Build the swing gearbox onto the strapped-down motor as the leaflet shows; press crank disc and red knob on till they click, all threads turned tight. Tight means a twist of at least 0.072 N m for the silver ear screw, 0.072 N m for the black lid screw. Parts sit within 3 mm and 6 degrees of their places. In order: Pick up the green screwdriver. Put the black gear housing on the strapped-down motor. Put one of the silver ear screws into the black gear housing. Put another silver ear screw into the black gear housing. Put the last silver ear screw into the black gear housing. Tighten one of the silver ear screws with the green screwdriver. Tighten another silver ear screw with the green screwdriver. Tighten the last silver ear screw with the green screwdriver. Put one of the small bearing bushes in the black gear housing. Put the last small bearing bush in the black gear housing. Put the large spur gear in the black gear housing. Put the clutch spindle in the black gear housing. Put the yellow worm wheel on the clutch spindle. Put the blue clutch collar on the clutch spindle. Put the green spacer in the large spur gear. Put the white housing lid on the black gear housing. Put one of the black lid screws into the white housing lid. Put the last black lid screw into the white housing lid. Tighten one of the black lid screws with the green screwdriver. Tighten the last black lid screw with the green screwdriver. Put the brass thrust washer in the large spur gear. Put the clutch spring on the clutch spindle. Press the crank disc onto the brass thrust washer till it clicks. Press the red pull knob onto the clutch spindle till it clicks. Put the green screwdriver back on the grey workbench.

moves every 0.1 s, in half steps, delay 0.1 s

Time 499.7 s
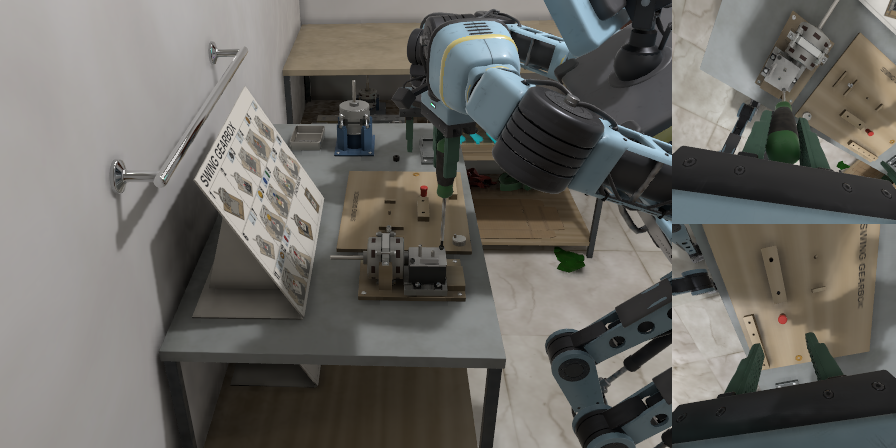C531 R545654578500600500400500509053e589611640 L543627502500600500486500599031e558583427

L503504500502608499500e493518500
L502504499500614497500
L502504499500616497500
L502504499500618497500e490526502
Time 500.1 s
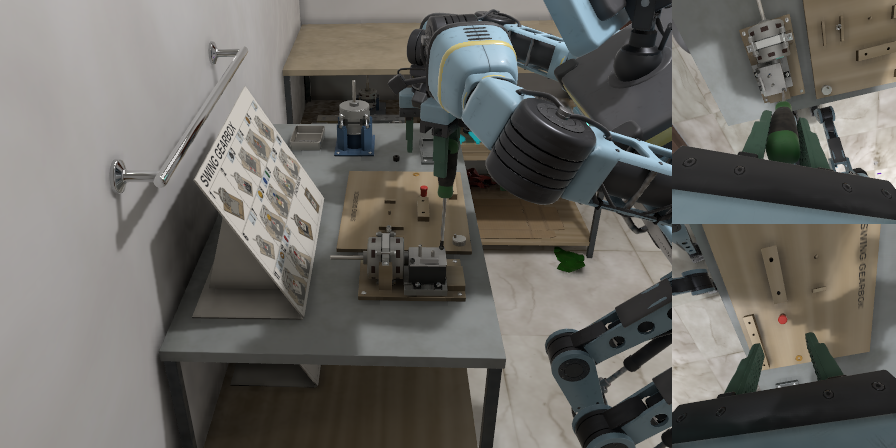C531 R545654578500600500400500509053e589611640 L543627502499600500554501584031e557586427

L502504499499616498500
L502504499499616498500
L502504499499616498500e492524503
L502504499499616498500
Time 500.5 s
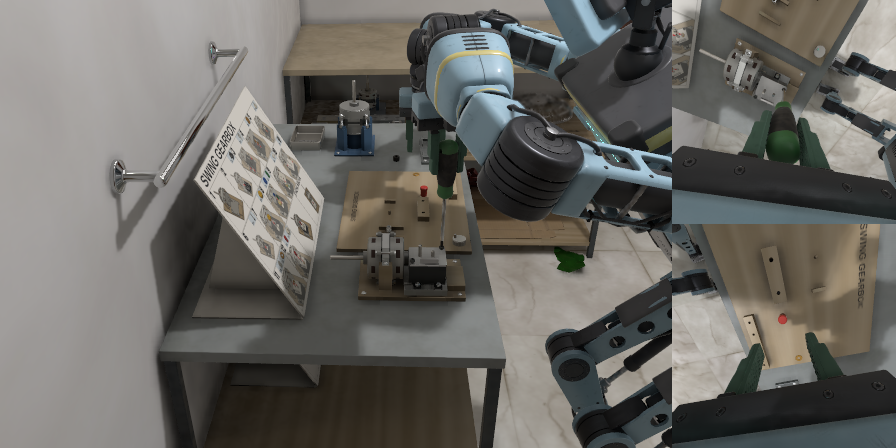C531 R545654578500600500400500509053e589610640 L544627502499600500600501502031e555592428

L502504499499618498500
L500504497498616497500e493522505
L500504497498616497500
L500504497499618498500e495518503
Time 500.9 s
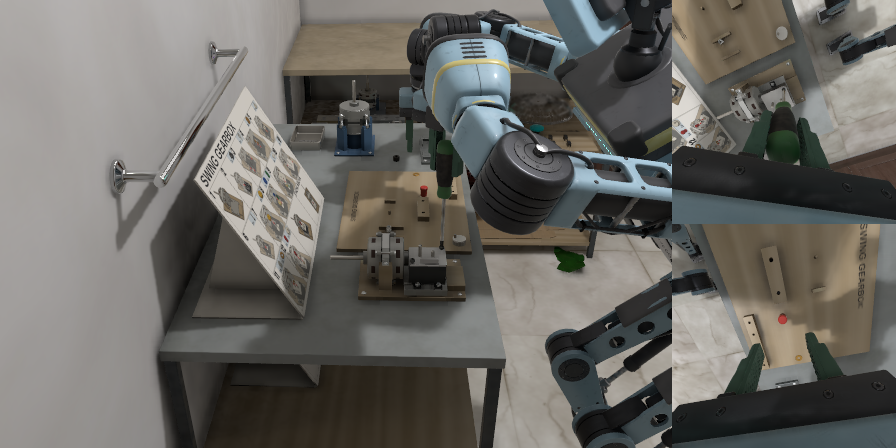C531 R545654578500600500400500509053e589611640 L544627502499600500575501433031e553597428

L500504497499618498500
L499504498499614498500
L499498498499578498500
L499490498499528498500
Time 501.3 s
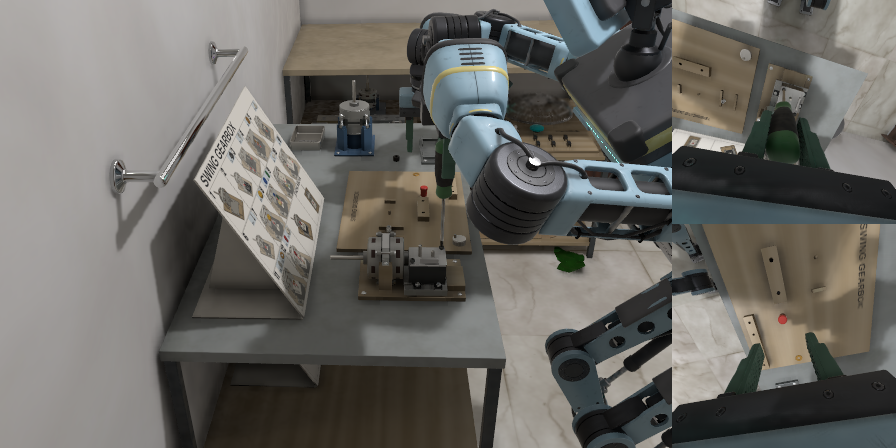C531 R545654578500600500400500509053e589611640 L544627502499600500487500401031e552601430

L502488499497468500500
L501494502498416501500
L501498502500392503500
L500500500500384500500
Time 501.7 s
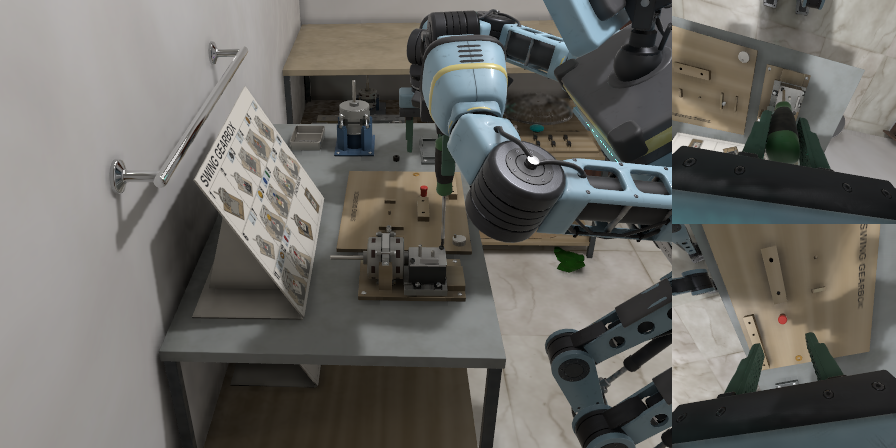C531 R545654578500600500400500509053e589611640 L544626502500600500504500400031e552600430

L500500500500384500500
L501500502500386500500e507476495
L501498502498386501500
L498498501500384503500
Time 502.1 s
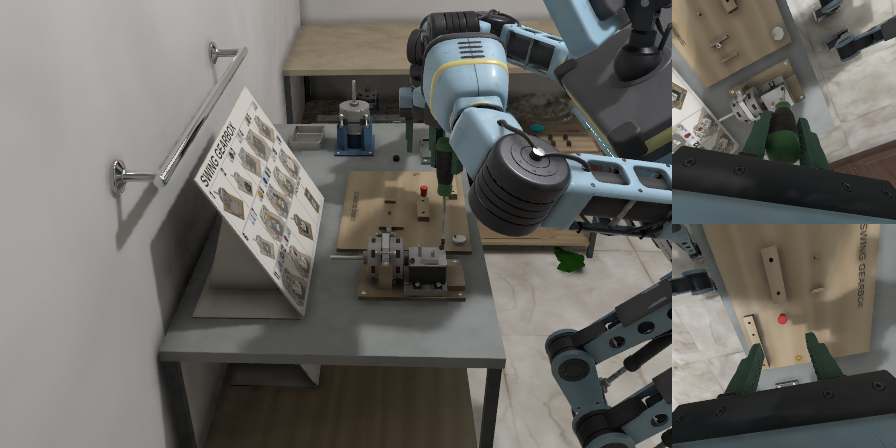C531 R545654578500600500400500509053e589611640 L544626502500600500578500437031e553597429

L498500501500384503500
L498500501500382500500e508476494
L498498501500384500500
L500498500500384500500
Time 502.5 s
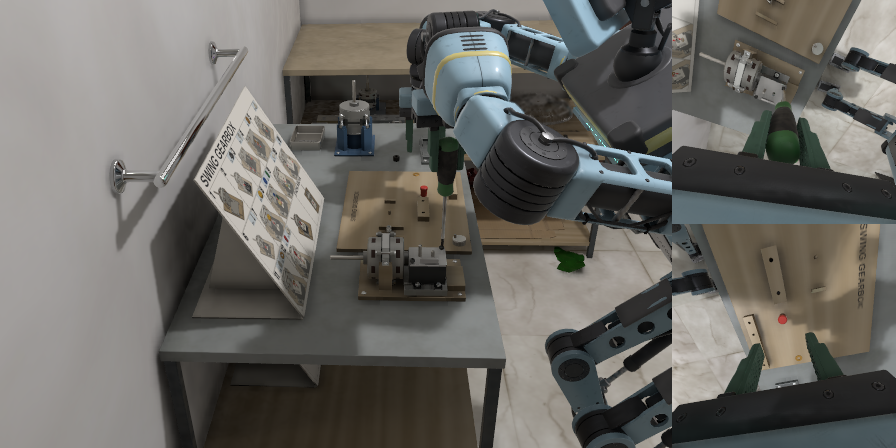C531 R545654578500600500400500509053e589611640 L544626502500600499600500508031e554592428

L500500500498384501500e509476496
L498500501500384503500
L498500501500384503500e512472496
L499500498500384500500
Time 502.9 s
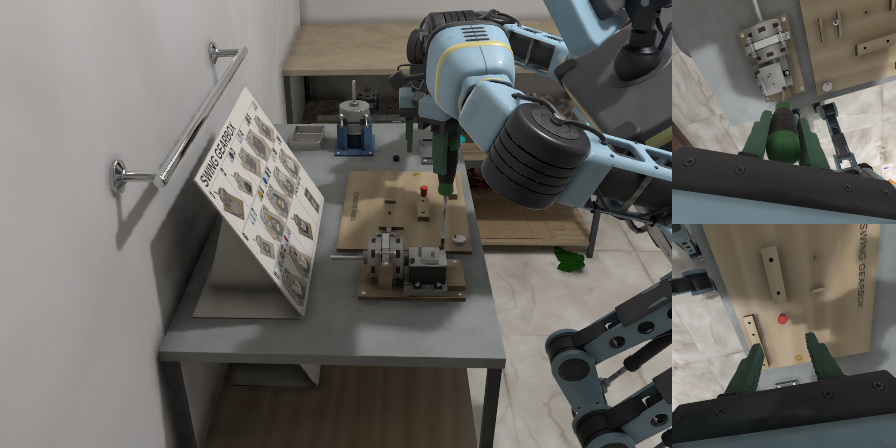C531 R545654578500600500400500509053e589611640 L543626502500600499549501587031e556587428

L499498498500384500500
L499498498500384500500e515468497
L499498498500384503500
L499498498500384503500
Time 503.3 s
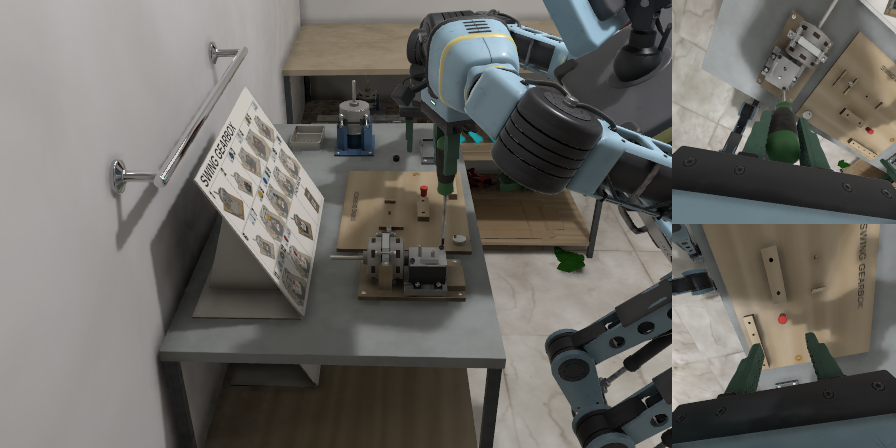C531 R545654578500600500400500509053e589611640 L543626502500600500465501594031e559581427

L502500499500386500500e514474500
L502500499500388500500
L500498500498424501500
L500498500500468500500
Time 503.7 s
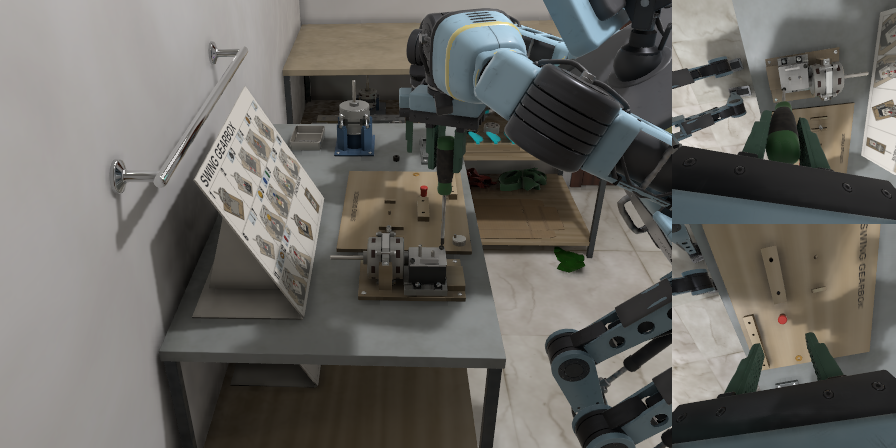C531 R545654578500600500400500509053e589611640 L543626502500600500410500544031e562575427

hold
hold
L500508500
L500514500500510503500
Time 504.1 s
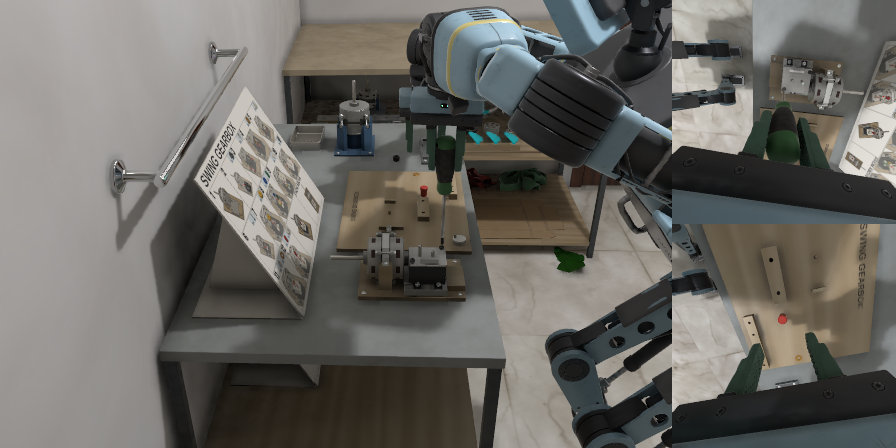C531 R545654577500600500400500509053e589611640 L543626502500600500402500521031e563574427

L500512500500550503500e493512500
L498504501500592500500e488520501
L498504501499612498500
L498504501499616498500
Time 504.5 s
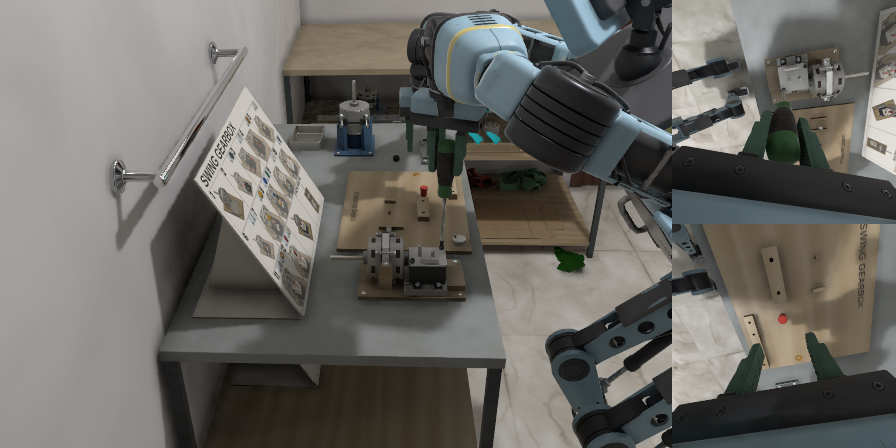C531 R545654578499600500400499509053e589611640 L543627502499600500411499545031e561577427

L498504501500618497500e486530500
L498504501502616499500
L501504502500616500500
L501504502500618500500e487530502
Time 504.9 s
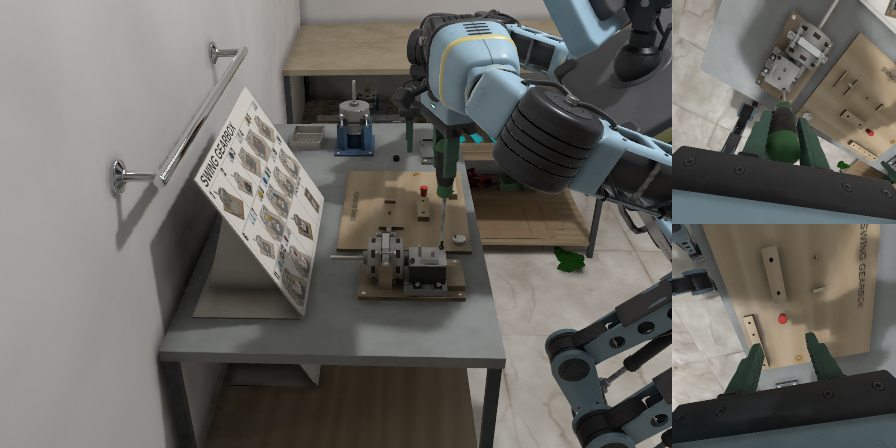C531 R545654578500600500400500509053e589611640 L543627502500600500486500599031e558583427

L501504502500618497500
L501504502500616497500e491522504
L501504502500618497500
L503504500502618499500
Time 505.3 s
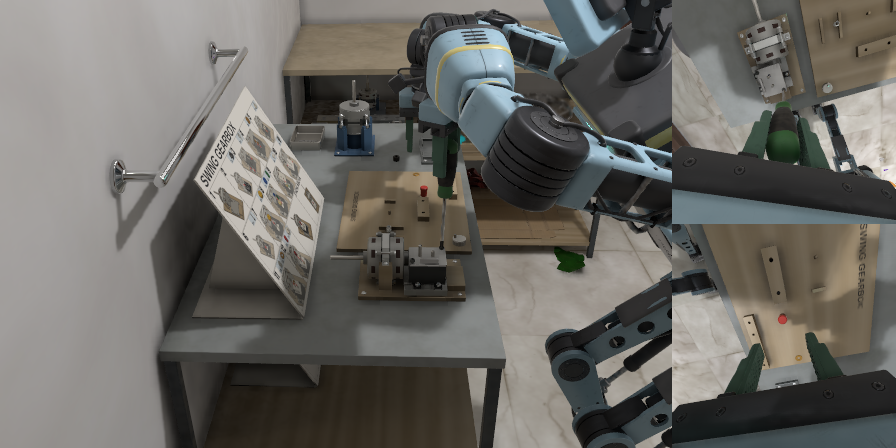C531 R545654578500600500400500509053e589611640 L543627502499600499566501575031e556588428

L502504499500618497500e491526504
L502504499500616497500
L502504499499618498500
L502506499499618498500e493522505
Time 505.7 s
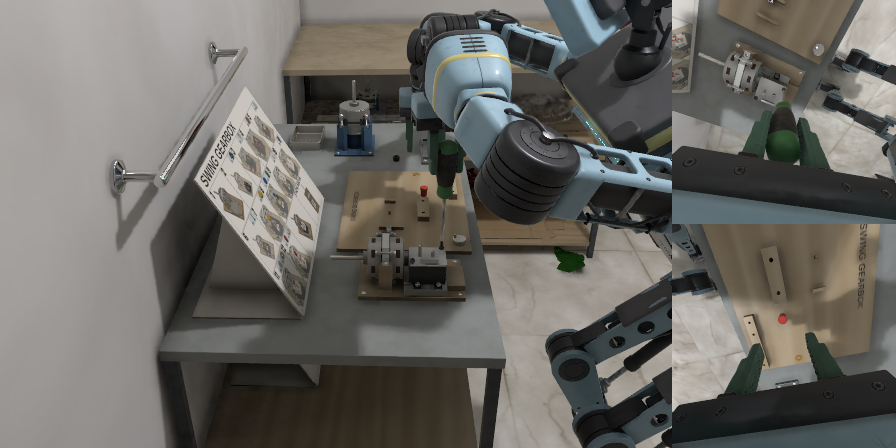C531 R545654578500600500400500509053e589610640 L544627502499600500600501498031e554594428

L502506499499618498500
L500506497499618498500
L499506498499618498500e495520503
Re499496498 L499506498499616498500
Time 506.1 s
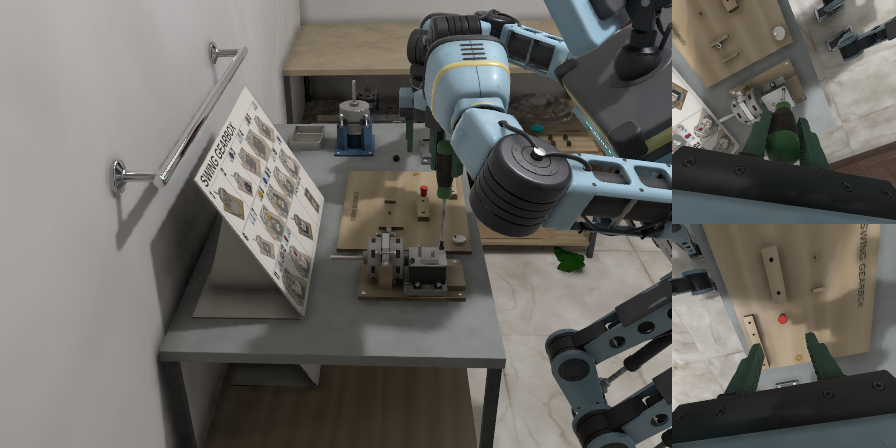C531 R545654578500600500400500509053e589611640 L544627502499600500563501422031e553598429

L499506498499616498500
L499504498499608498500
L499498498499568498500e500502500
L499492498499518498500
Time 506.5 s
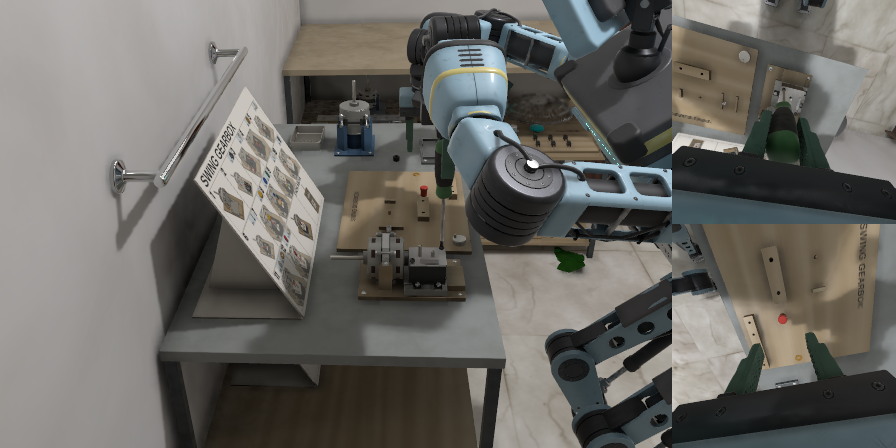C531 R545654578500600500400500509053e589610640 L544627502499600500484500401031e552602430

L502490499500456500500e505478497
L501496502498410501500e507474495
L501498502500390503500
L501498502500386500500
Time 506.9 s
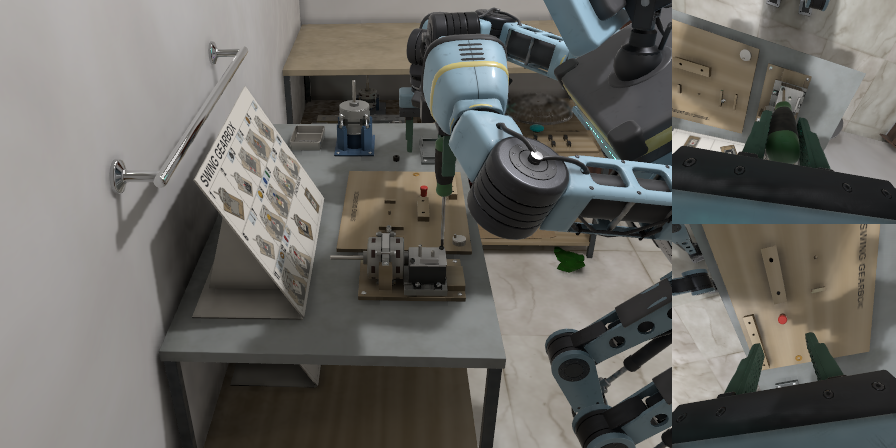C531 R545654577500600500400500509053e589610640 L544626502500600500508500400031e553598429

L501498502501384502500e507478495
L500500500500386500500
L498498501500384500500
L498500501500384500500e508476497
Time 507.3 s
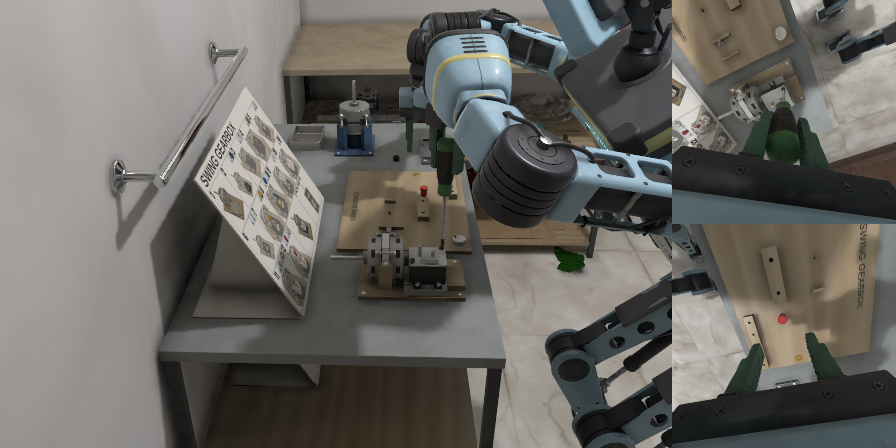C531 R545654578500600500400500509053e589610640 L544626502500600500580500441031e554594428

L500500503498384501500
L501498502500386503500
L498500501501384502500e511474495
L497500500500384500500
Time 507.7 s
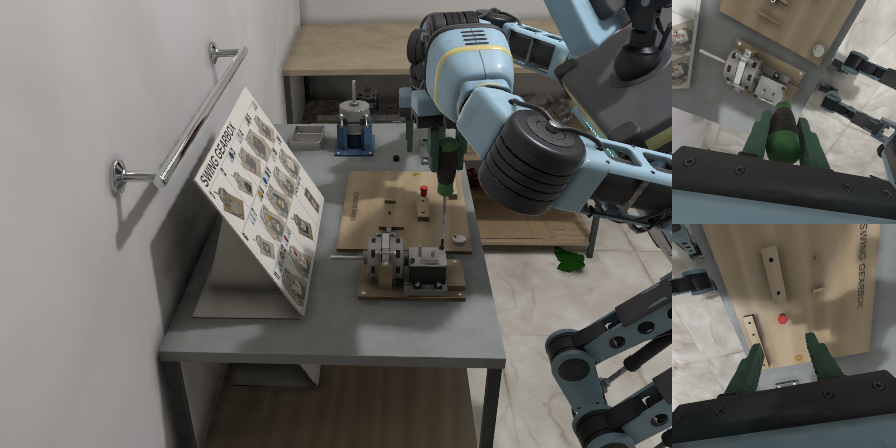C531 R545654578500600500400500509053e589610640 L544626502500600499599500512031e556589428

L497498500500382500500
L500498500500384500500e512472496
L499500498498384501500
L499498498500386503500e514470500
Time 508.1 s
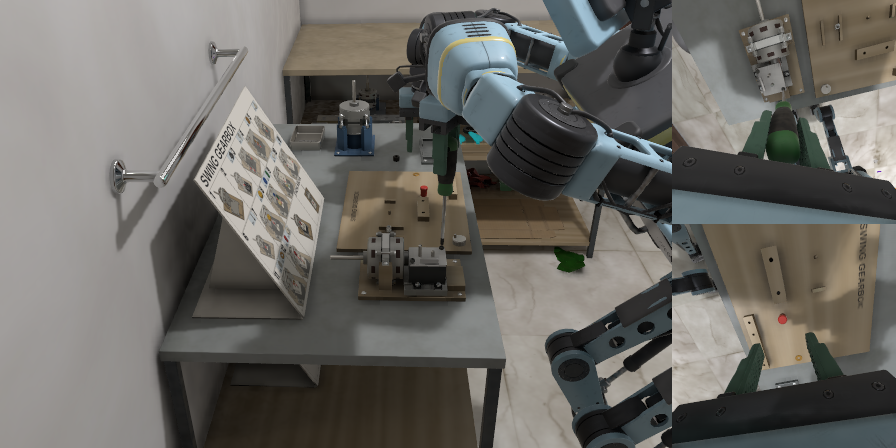C531 R545654578500600500400500509053e589610640 L543626502500600500545500589031e558583427

L500500500501386502500
L499498498501386502500e516470499
L499500498500384500500
L500498500500384500500e518468502
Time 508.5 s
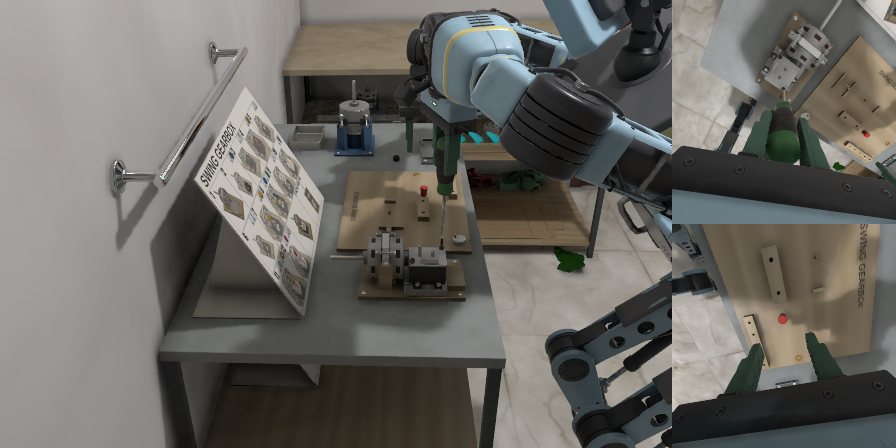C531 R545654578500600500400500509053e589610640 L543626502499600500462500592031e561577427

L500500497500384500500
L500498497498394501500
L502500499498432501500e514478502
L500500500501476502500
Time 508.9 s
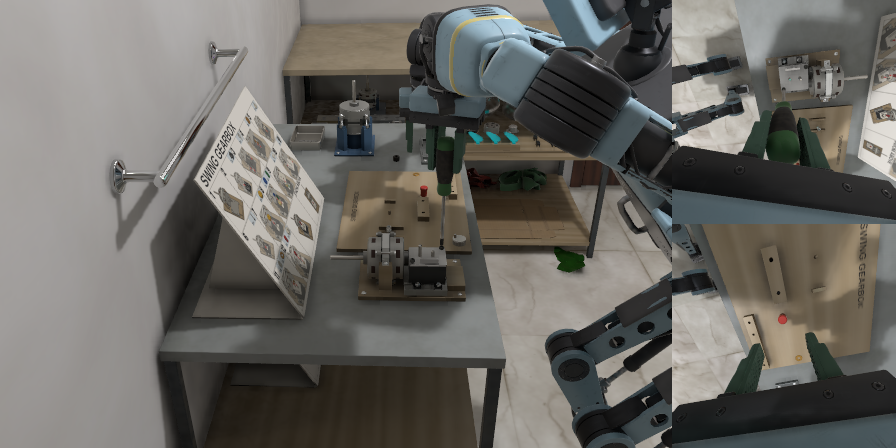C531 R545654578500600500400500509053e589610640 L543626502500600500405500533031e565571427

hold
R500500500 L500500500500500500500
hold
L500506500499500498500
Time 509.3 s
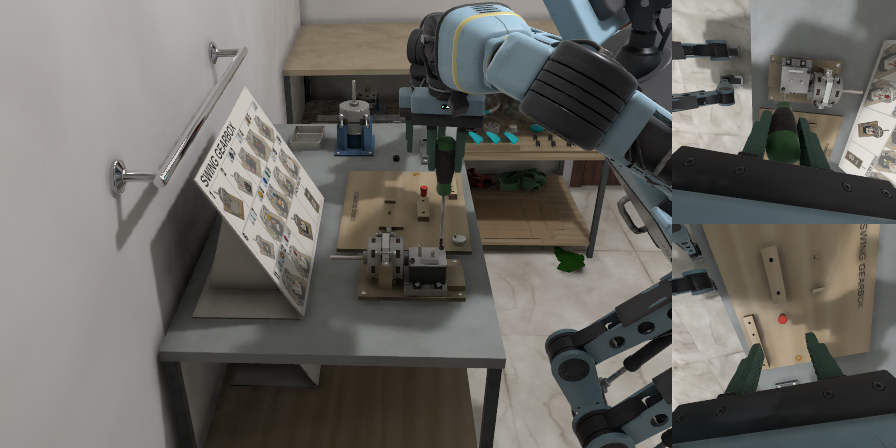C531 R545654577500600500400500509053e589610640 L543626502499600500402499522031e566569427

L497512500499508498500e484524499
L497510500499548498500e475540496
L498506501502590499500e476540497
L498504501502612499500
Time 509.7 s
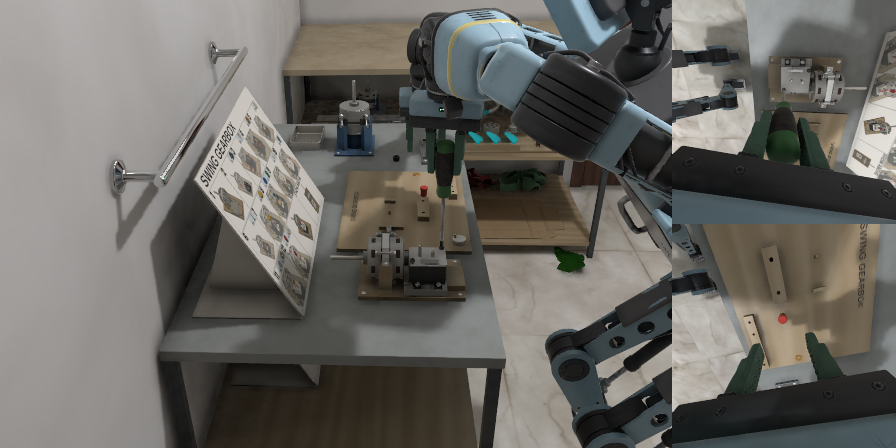C531 R545654578500600500400500509053e590610640 L543628502500600499407500536031e563574427

L498504501502616499500
L498504501502616499500e484532499
L501504502502618499500
L501504502502614499500e490522500
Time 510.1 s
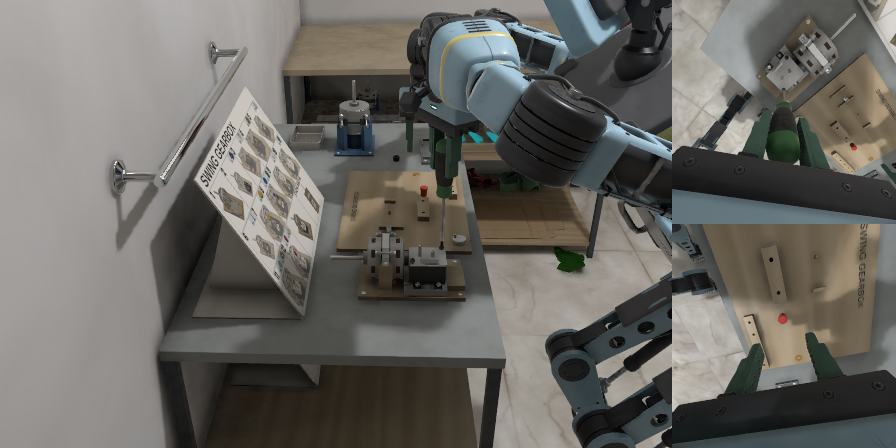C531 R545654578500600500400500509053e590610640 L543628502500600499464501593031e559581427

L501504502502610499500e496510501
L501504502500610497500
L501506502502616499500
L503506500502616499500e489530498
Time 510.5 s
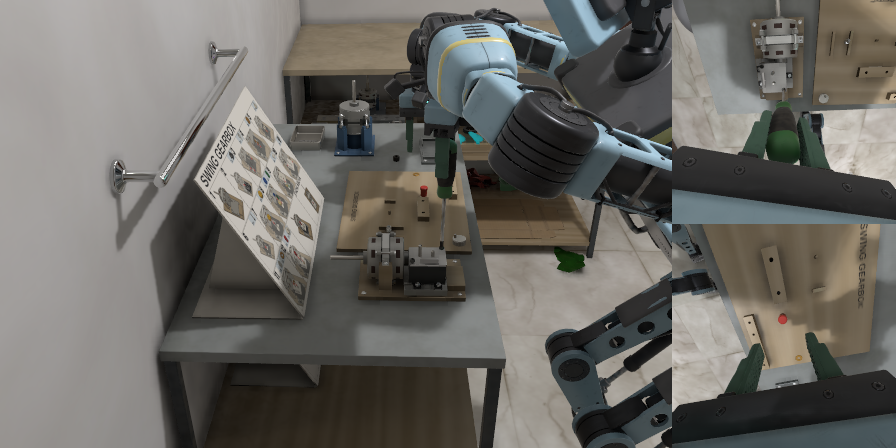C531 R545654578500600500400500509053e589610640 L543628502500600499535501594031e557585427

L502506499500616497500
L502506499500618497500e491524501
L502506499500618497500
L502506499500618497500
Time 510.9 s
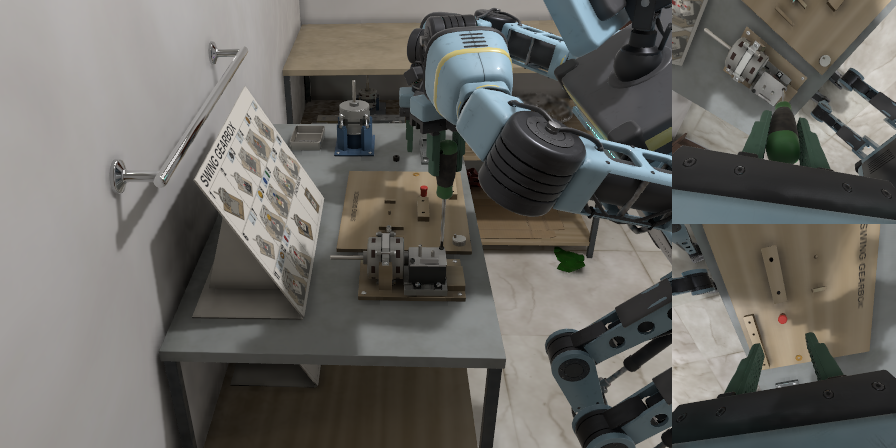C531 R545654578500600500400500509053e590610640 L543628502500600499594500534031e555590428

L502506499500618497500e492524503
L502506499500616497500
L500506497500616497500
L500506497500618497500e494524502
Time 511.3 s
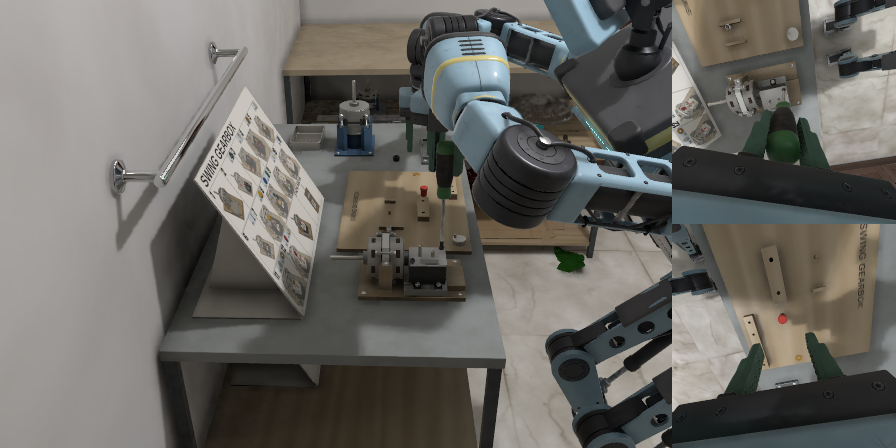C531 R545654578500600500400500509053e590610640 L544628502500600500581500442031e554595428

L500506497500616497500
L499506498499618498500e495520503
L499506498499614498500
L499500498499578498500
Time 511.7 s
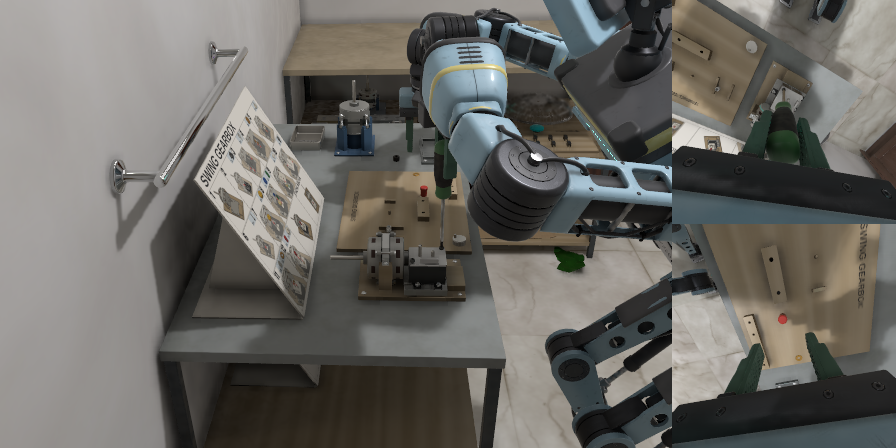C531 R545654578500600500400500509053e589610640 L544628502500600500507500400031e552600429

L499492498500530500500
L502490499500468500500
L503492500498416501500
L501498502498390501500
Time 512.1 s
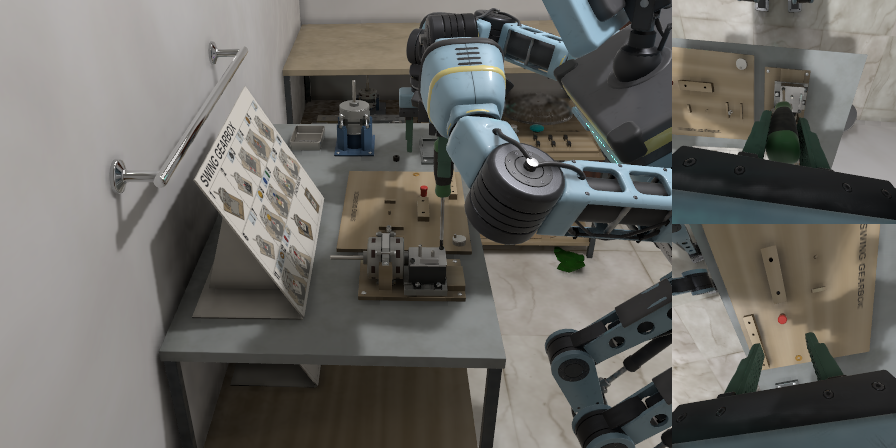C531 R545654578500600500400500509053e589610640 L543627502500600500477500403031e552601430

L500500503498384501500
L501500502498386501500
L500500500498384501500
L500498500498384501500e507478493
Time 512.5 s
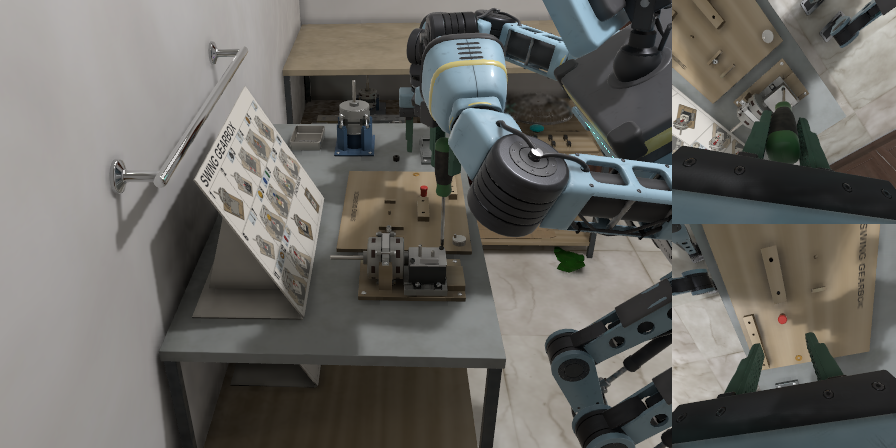C531 R545654578500600500400500509053e589610640 L544627502500600499563499422031e553598430

L500498503498386501500
L500498503500386503500e508474494
L498500501500384503500
L499500498500384500500
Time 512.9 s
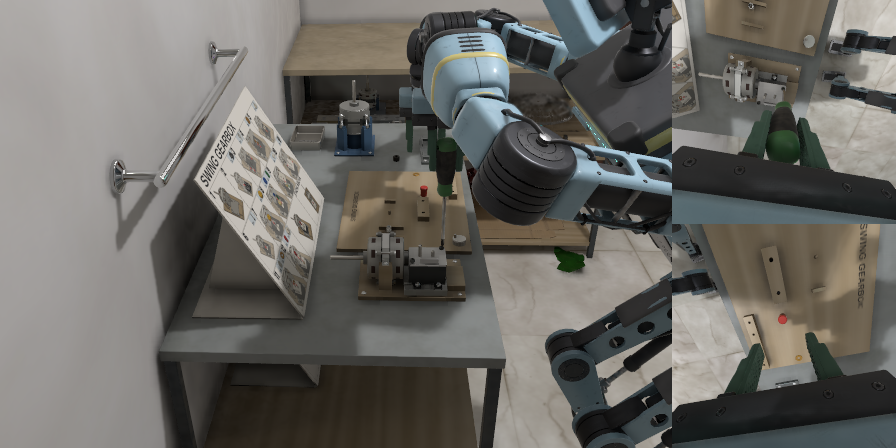C531 R545654578500600500400500509053e590610640 L544626503500600499600500497031e554593429

L498500501500386500500e509476496
L498500501498384501500
L500498500498384501500
L499498498500384503500e512472496
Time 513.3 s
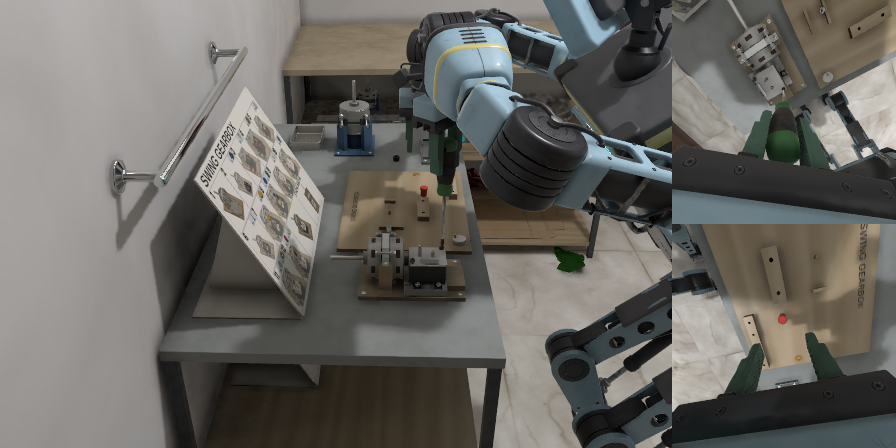C531 R545654578500600500400500509053e589610640 L543626502501600499575500566031e556588428

L497500500498384501500
L499500498500384500500e513470498
L499498498501384502500
L499498498500384503500
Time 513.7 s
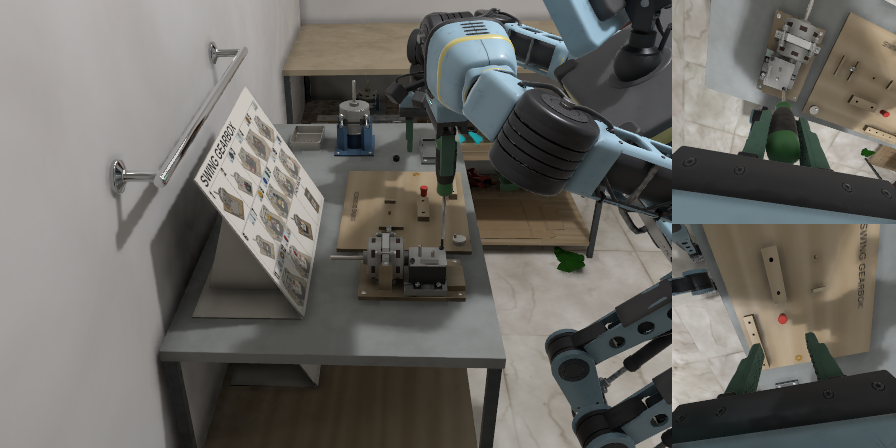C531 R545654578500600500400500509053e590610640 L543627502501600499498501600031e558582427

L500500497498386501500e514472502
L500500500498384501500
L502498499498388501500e518468502
L500498497500424500500
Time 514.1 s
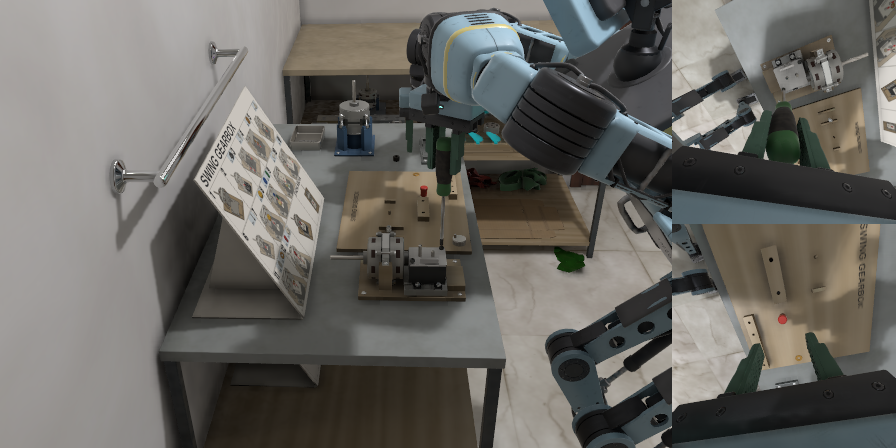C531 R545654578500600500400500509053e589610640 L543626502500600500422501563031e562576427

L500498500500468500500
L500500500
hold
hold
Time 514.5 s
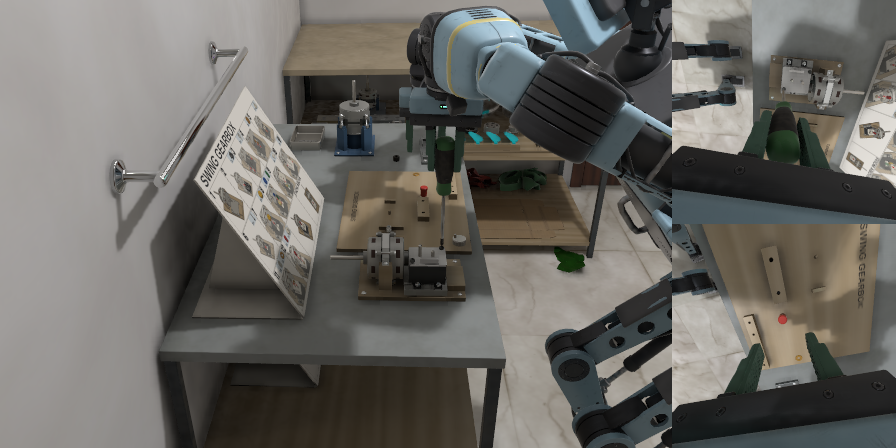C531 R545654578500600500400500509053e589610640 L543626502501600500402501522031e563573427

L500506500
L502514499501502502500
L500512500501538502500
L500506500500584500500e488522496
L498506501500610500500
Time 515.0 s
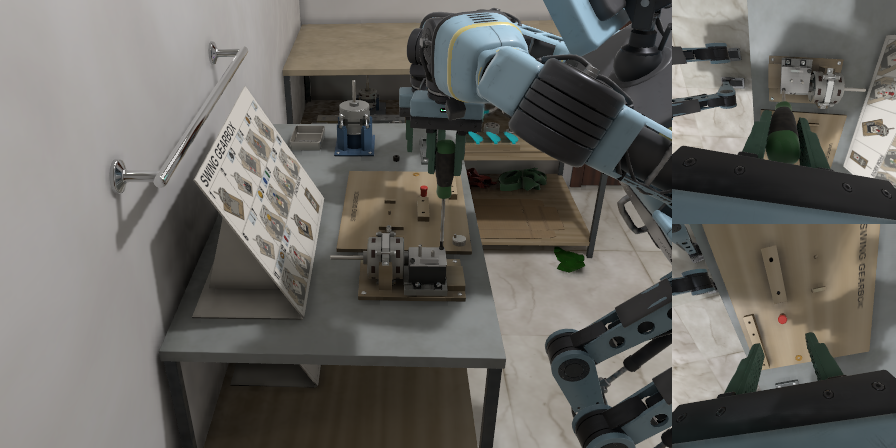C531 R545654578499600500400499509053e589610640 L543628502500600500406500533031e562575427

L498506501502616499500
L498506501502618499500e484532499
L498506501502618499500
L500506503500618500500
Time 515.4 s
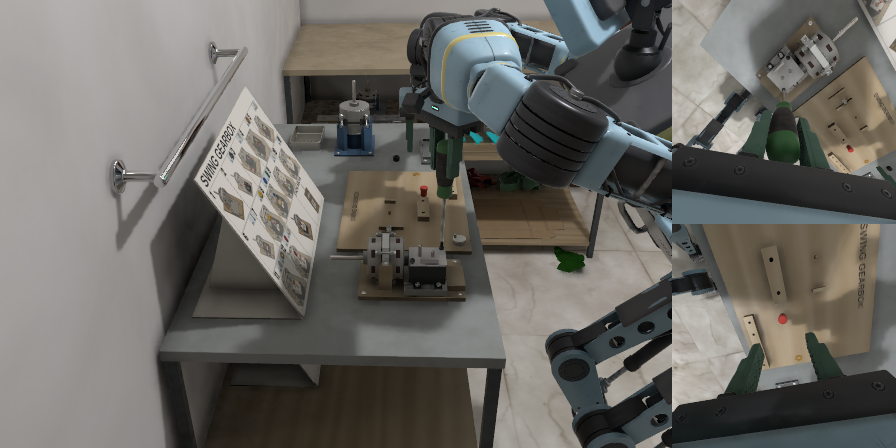C531 R545654578500600500400500509053e590610640 L543628502500600500461500592031e559581427

L500506503500616500500e488526504
L501506502502616499500
L500506500502618499500
L501506502502618499500e489526505
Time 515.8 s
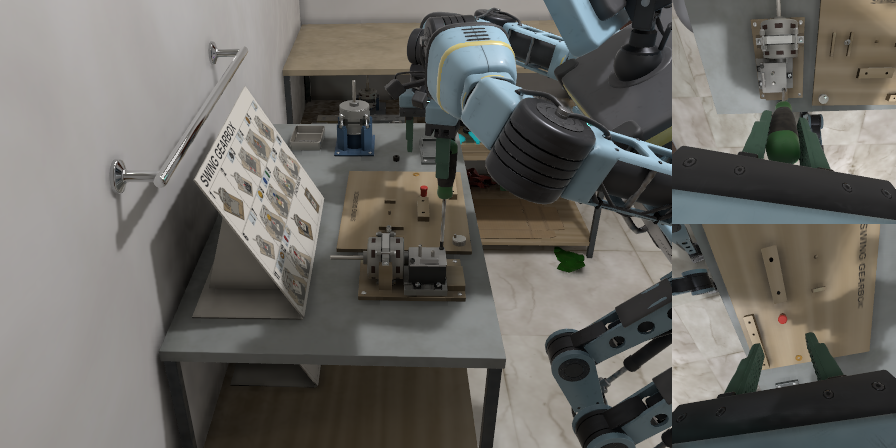C531 R545654578499600500400499509053e590610640 L543628502500600500544501590031e557586427

L501506502500616497500
L503506500502618499500
L502506499502620499500e493524500
L502506499500616497500
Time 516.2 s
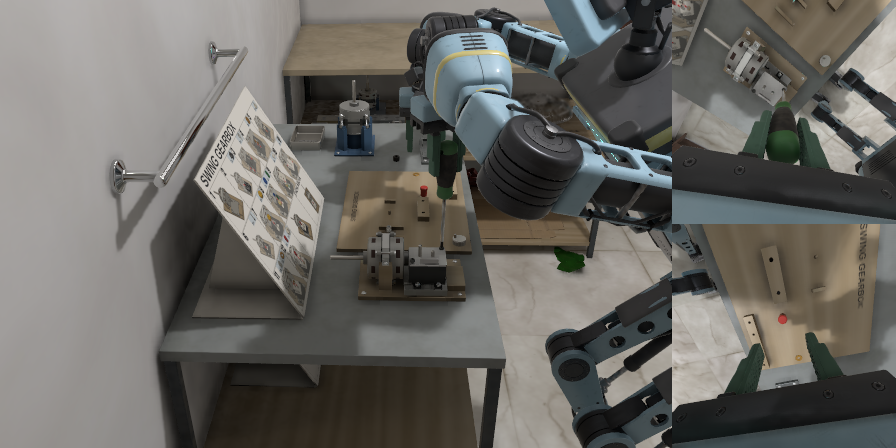C531 R545654578500600500400500509053e590610640 L544628502499600500597501524031e555592428

L502506499500618497500
L502506499499618498500e493522505
L502506499499616498500
L500506497500618497500
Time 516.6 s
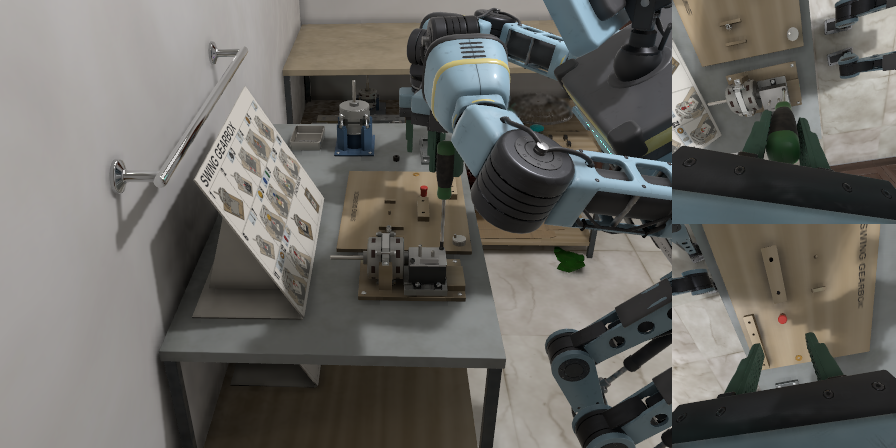C531 R545654578500600500400500509053e590610640 L544628502499600500587501451031e553596428

L499506498500618497500e493524505
L499506498499616498500
L499506498499616498500
Re501502502 L499500498499580498500e500506500
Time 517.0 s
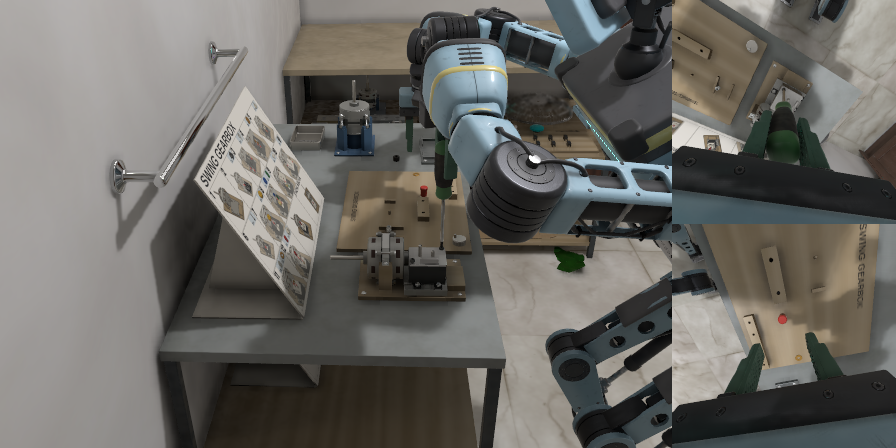C531 R545654578499600500400499509053e590609640 L544628502500600500519500402031e552600430

L499494498
L502490499500468500500e505480494
L502492499498416501500e507474493
L501496502498390501500e507476493
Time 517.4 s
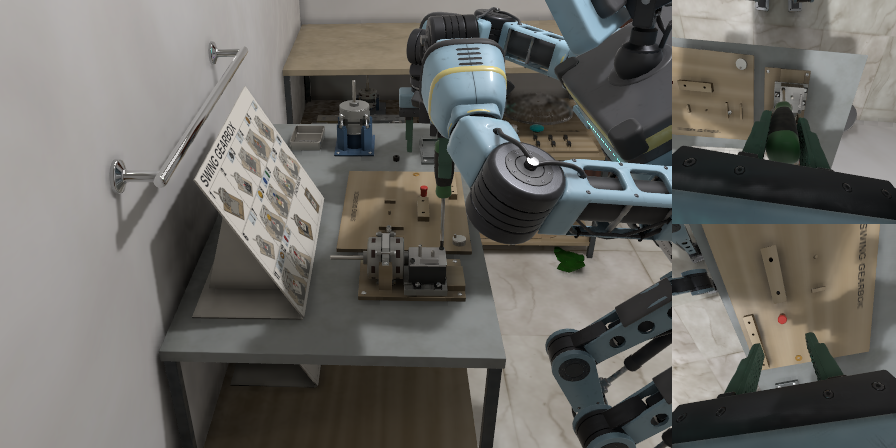C531 R545654578500600500400500509053e590610640 L544627502500600500484500401031e552600429

L500498503500386500500
L500500503501386502500e507478495
L500500500498384501500
L501498502498386501500
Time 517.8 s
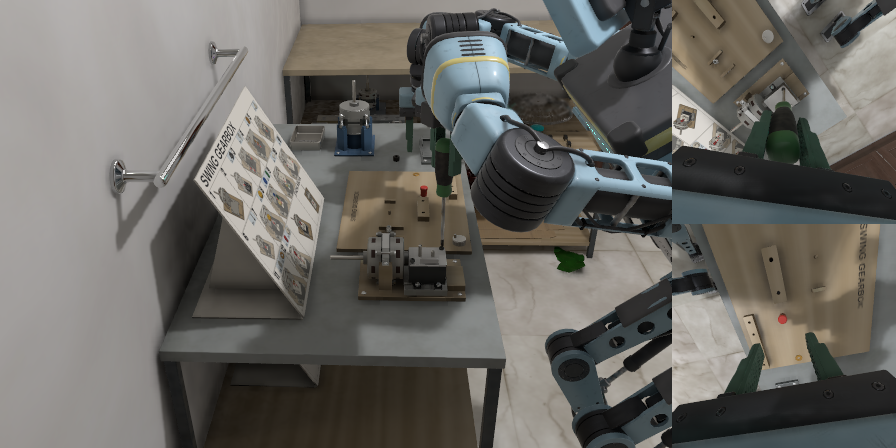C531 R545654578500600500400500509053e589610640 L544627502500600500554500416031e554595428

L500500503500386500500e508476497
L500500503501386502500
L498500501500382503500
L500500500500382500500e510474498
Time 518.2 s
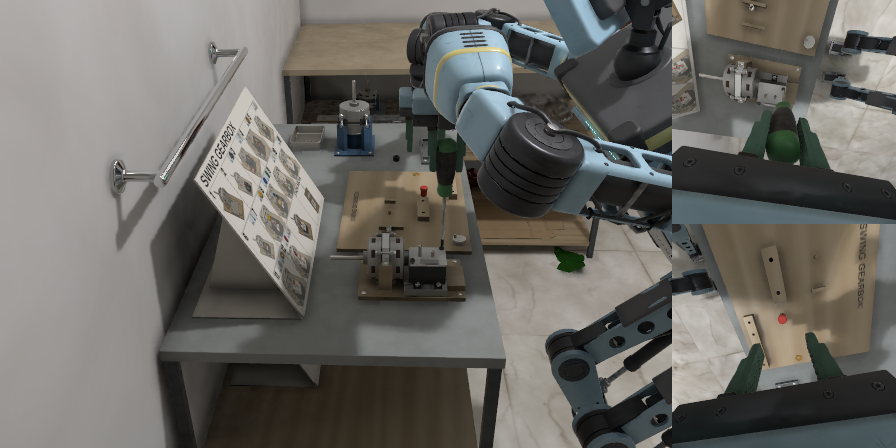C531 R545654578500600500400500509053e589610640 L544627502500600500600500497031e555590428

L498498501500386500500
L497498500500384500500
L497500500500384500500e512472496
L499500498498384501500
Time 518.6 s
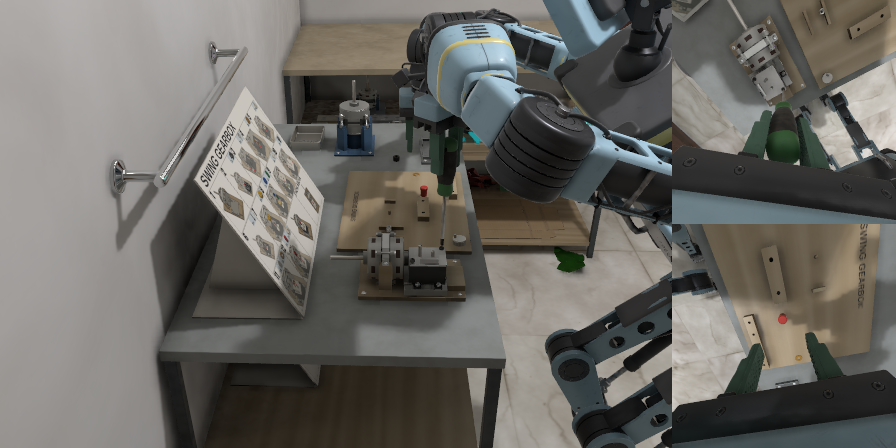C531 R545654578500600500400500509053e589610640 L543627503500600500567500575031e557585427

L499498498498384501500
L499500498501384502500e514472500
L499498498501386502500
L500498497500384500500e517468500
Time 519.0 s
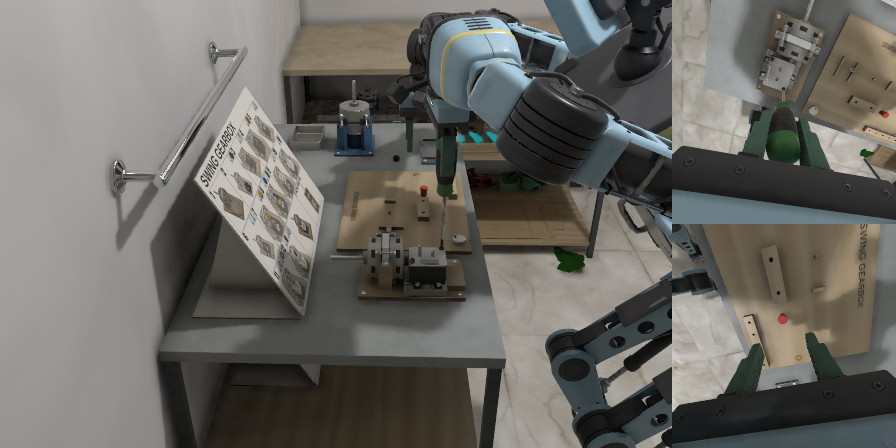C531 R545654578500600500400500509053e589610640 L543627502500600500486500599031e560579427

L500500497500384500500
L499500498498384501500
L500498497498388501500e521466505
L502498499500422500500
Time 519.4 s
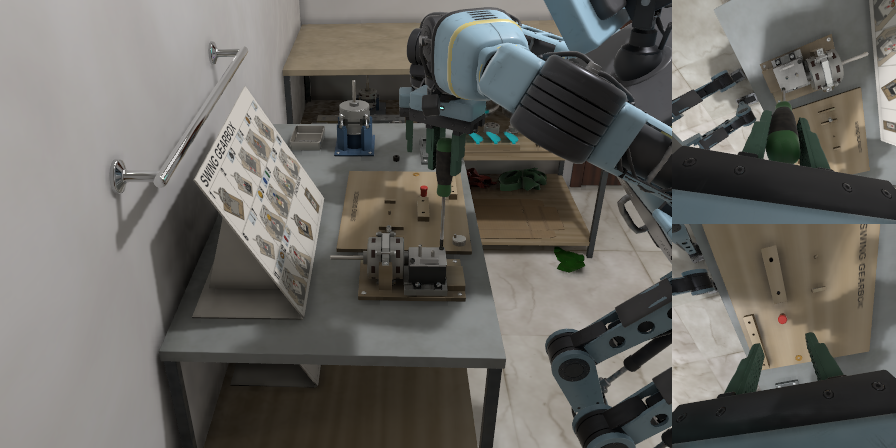C531 R545654578500600500400500509053e589610640 L543627502500600500416500554031e564572427

L501498502500470500500
L500500500500494500500
L500500500
hold
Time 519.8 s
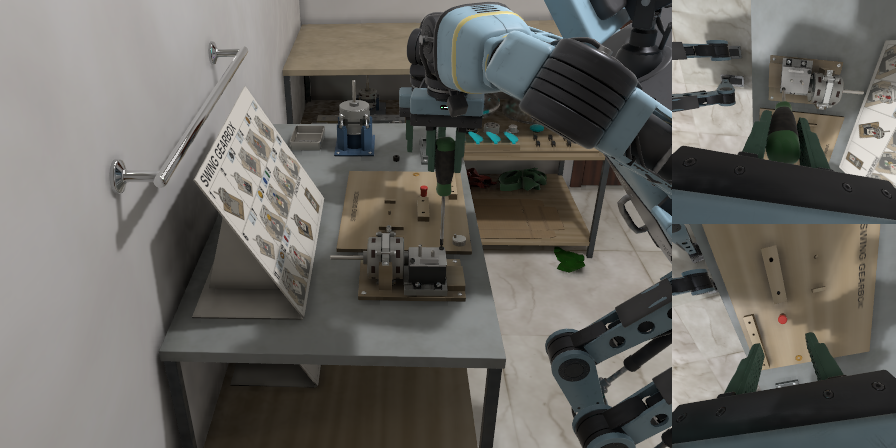C531 R545654578500600500400500509053e590610640 L543627502500600500402500522031e566569428

L500506500
L500514500500504500500e490516497
L500512500500538500500e478536493
L498506501500584500500e477542494
